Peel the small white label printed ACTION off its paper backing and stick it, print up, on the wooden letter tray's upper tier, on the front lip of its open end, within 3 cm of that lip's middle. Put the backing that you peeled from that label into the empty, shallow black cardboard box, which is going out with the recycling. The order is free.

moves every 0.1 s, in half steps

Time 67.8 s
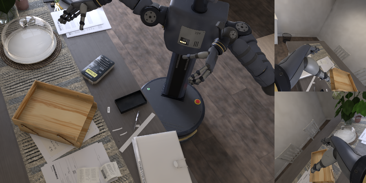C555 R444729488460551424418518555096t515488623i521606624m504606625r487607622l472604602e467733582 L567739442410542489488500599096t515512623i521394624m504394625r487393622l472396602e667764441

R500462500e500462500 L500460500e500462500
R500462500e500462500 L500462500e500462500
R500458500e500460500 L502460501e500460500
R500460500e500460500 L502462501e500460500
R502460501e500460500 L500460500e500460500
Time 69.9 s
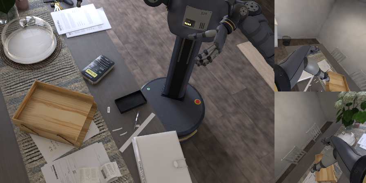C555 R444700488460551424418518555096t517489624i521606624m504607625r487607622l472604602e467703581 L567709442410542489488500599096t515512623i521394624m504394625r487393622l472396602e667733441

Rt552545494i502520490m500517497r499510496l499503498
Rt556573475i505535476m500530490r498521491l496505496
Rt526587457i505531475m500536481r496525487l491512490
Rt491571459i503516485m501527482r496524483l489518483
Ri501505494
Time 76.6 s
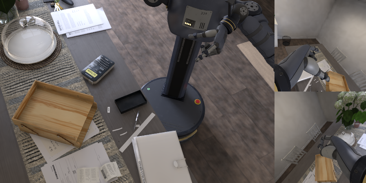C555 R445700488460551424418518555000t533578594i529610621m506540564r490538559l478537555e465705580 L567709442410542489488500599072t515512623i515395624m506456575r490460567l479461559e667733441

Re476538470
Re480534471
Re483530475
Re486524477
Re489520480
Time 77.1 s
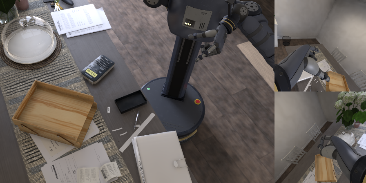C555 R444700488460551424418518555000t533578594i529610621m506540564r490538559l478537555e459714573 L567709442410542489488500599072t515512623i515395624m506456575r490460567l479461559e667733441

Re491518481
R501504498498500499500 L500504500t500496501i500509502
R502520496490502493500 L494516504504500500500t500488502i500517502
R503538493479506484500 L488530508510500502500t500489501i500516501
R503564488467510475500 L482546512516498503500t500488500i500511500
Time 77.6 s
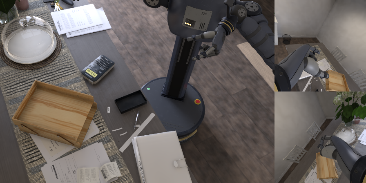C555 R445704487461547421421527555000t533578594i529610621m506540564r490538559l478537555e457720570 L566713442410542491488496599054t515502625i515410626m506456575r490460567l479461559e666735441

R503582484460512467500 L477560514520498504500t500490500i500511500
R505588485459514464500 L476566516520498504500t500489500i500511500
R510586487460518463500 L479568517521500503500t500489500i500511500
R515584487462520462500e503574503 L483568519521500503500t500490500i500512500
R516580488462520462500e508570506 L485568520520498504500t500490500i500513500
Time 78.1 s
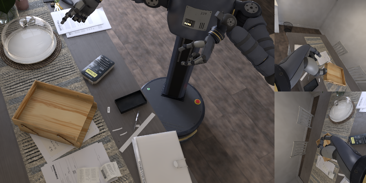C555 R447726483461528412444568547000t533578594i529610621m506540564r490538559l478537555e456742570 L560730447408540497487477597029t515486625i515427626m506457574r490460567l479461559e662745441

R517576492465522461500e511566505 L486566522520498504500t500491500i501512500
R517574492466524459500e513564501 L486568522521498503500t500490500i500507500
R517574492468524458500e515562505 L487568520521498503500t500489500
R518572493470526459500e518562499 L489568521520500504500t500496499i500505498
R522570494472528459500e520562498 L492566523520500504500t501487496i503515495m500500497r500500497l500500499
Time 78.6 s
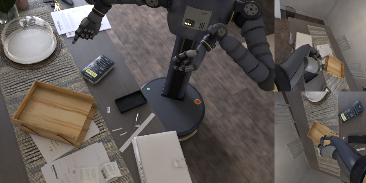C555 R451745481450518415484594529000t533578594i529610621m506540564r490538559l478537555e460759571 L556748453407536503487459590008t515471625i516440625m506457574r490460567l479461559e660759443

R525568493473528458500e523562497 L494568524521498503500t500498499i500501499m500500499r500500499l500500501
R524568495475528456500 L493568525521498503500t501491498i501505498m500500499r500500499l500500499
R522566494475530456500 L493568525520500504500t501486495i502511495m500500497r500500497l500500497
R521564496477532457500 L496568524520500504500t502483494i503515494l501500497
R523562497479532458500 L498568525521498503500t501489496i501509496m500500497r500500497l501500497
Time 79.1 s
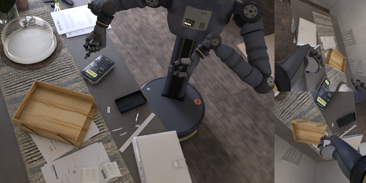C555 R456764480435522427528596504000t533578594i529610621m506540564r490538559l478537555e467776570 L554766460406532509488443581000t516460621i519450622m506456570r490460563l479461557e662773449

R523558497479532458500 L498566525521498503500t499507503i498488504m500500504r500500502l500500502
R521556496482534457500 L497566527520498504500t499508503r500499504l500500504
R521556496484534456500 L497568527520498504500i498490503m500500502
R520556498484536456500 L497568527520500504500m500500501r500500502
R522556499485536459500 L500566526521500503500
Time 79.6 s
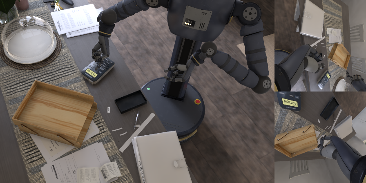C555 R461778480427537443557579478000t533578594i529610621m506540564r490538559l478537555e479792567 L553782466405527512489429570005t515467624i516439626m506456573r490459566l479461560e666785459

R522556499485536459500 L501566527521498503500
R522556499488536458500 L501566529520498504500
R520556500488536458500 L500568530520498504500
R519556497490538458500 L499568528521498503500
R518556499490538458500 L501566529521500503500
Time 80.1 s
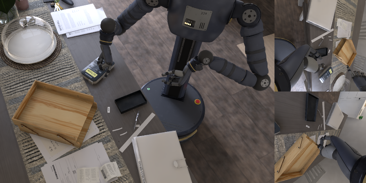C555 R467795480430560462570548448000t533578594i529610621m506540564r490538559l478537555e495805564 L553800474403521516491417555006t515468624i515439626m506457574r490460566l479461560e672794470

R516552498492538459500 L501566529523500503500
R515550500492540457500 L500566530522498505500
R515550500492540457500 L500566530522498505500t500499500
R513554499493540460500 L500566530523498503500
R513554499495540461500 L500566530523498503500e509512524
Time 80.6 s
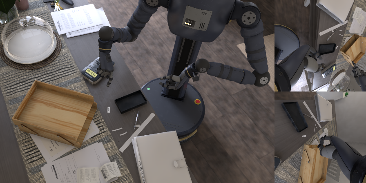C555 R472811481450584481556515418000t533578594i529610621m506540564r490538559l478537555e511813560 L553820483403513518494406535005t515468624i515439626m506457574r490460566l479461560e676799480

R513556499496540459500e539510506 L499566532524498504500e507510523
R512556499496540459500e520502524 L499566532524500504500
R510556502495540461500e516500529 L496564533524500504500
R508556501497540462500e515500526 L494564534526498505500
R508556501497540462500e513498525 L495564533526498505500
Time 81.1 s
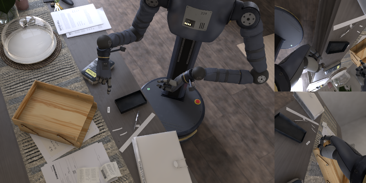C555 R476826481477597491527498404000t533578594i529610621m506540564r490538559l478537555e519815564 L552835491402505519498401515005t515467624i515439626m506457574r490460566l479461560e677802486

R509562500498538464500e511496529 L492564534521498503500
R509568500498534469500e509496530 L490562533514500502500
R509572500499520482500e507494529 L490552528508500501500
R511570500e499492532 L490540522
R509558500e499494523 L493528516
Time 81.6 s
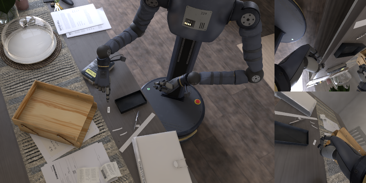C555 R480845481500600493499493400000t533578594i529610621m506540564r490538559l478537555e520813572 L549852499402500518500400500005t515467624i515439626m506457574r490460566l479461560e673806490

R506542501500500500500e505498509 L494520513
R503520499 L497510507
L499504502
R500500500
hold
R500502500
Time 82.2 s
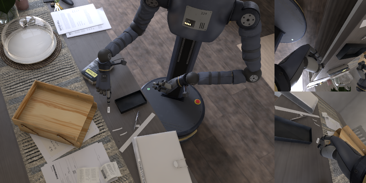C555 R480851481500600493499493400000t533578594i529610621m506540564r490538559l478537555e521813573 L549854501402500518500400500005t515467624i515439626m506457574r490460566l479461560e672807492

R499512497
R500526496
R500532496
R500530496
R501522498
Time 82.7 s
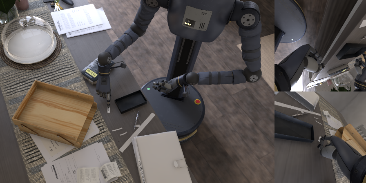C555 R480857480500600493499493400000t533578594i529610621m506540564r490538559l478537555e522813572 L548854501402500518500400500005t515467624i515439626m506457574r490460566l479461560e672807492

R500514500
R500508500
hold
hold
hold
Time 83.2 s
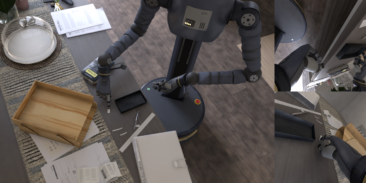C555 R480859480500600493499493400000t533578594i529611621m506540564r490538559l478537555e522814572 L549854501402500518500400500005t515467624i515439626m506457574r490460566l479461560e672807492

hold
R499504502i500498501
R499508502
hold
R501508503i500497501
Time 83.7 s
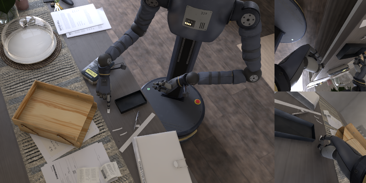C555 R480859480500600492499492400000t533578594i529611621m506540564r490538559l478537555e522814572 L549854501402500518500400500005t515467624i515439626m506457574r490460566l479461560e672807492

R500510511502502501500
R499510523504504502500i500496502
R498508540504506500500
R495508557504508500500i499493503
R494510563504498500500i499493503
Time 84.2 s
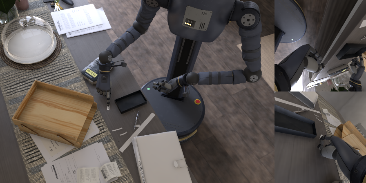C555 R480860487500600491495491401000t533578594i530615620m506540564r490538559l478537555e526812578 L549854501402500518500400500005t515467624i515439626m506457574r490460566l479461560e672807492

R496510564504484500500i499492503
R497510556504474500500
R500510544506466501500i499490504
R503510534506462501500i499489504
R508510527504462500500i499486505
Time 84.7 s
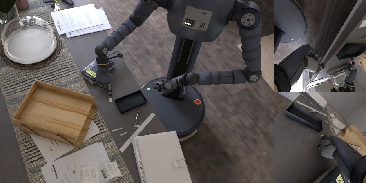C555 R479860498501600491515491401000t533578594i529615619m506540564r490538559l478537555e519807588 L549854501402500518500400500005t515467624i515439626m506457574r490460566l479461560e672807492

R513512521504462500500
R516512518506462501500i500486505
R518512514508462501500i501486504
R519512512507460503500
R521512511505460502500i501486504
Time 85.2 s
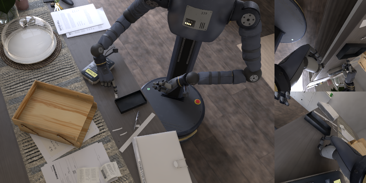C555 R483859501504600491549491413000t533578594i528610621m506540564r490538559l478537555e510803589 L549854501402500518500400500005t515467624i515439626m506457574r490460566l479461560e672807492

R522512510507462503500
R525512509507462503500
R526512509507460503500i502489503
R528512510507460503500i502490503
R531512509507460505500
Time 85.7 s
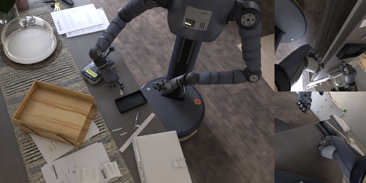C555 R489859503507600493575491435000t533578594i528608622m506540564r490538559l478537555e502801587 L549854501402500518500400500005t515467624i515439626m506457574r490460566l479461560e672807492

R536512512505460504500
R543510512505460504500i502492503
R545510511504462506500i502493502
R548510510504462506500i502494502
R544510510504464506500
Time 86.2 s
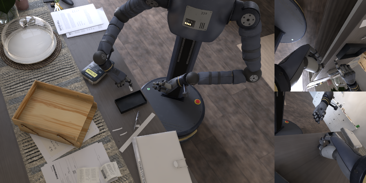C555 R500859504508600496593491464000t533578594i529606623m506540564r490538559l478537555e497800584 L549854501402500518500400500005t515467624i515439626m506457574r490460566l479461560e672807492

R535510509504470506500i501495501
R528510506502478505500i501495501
R521510507503484503500i501497501
R515510506502490505500i501498501
Ri500498501
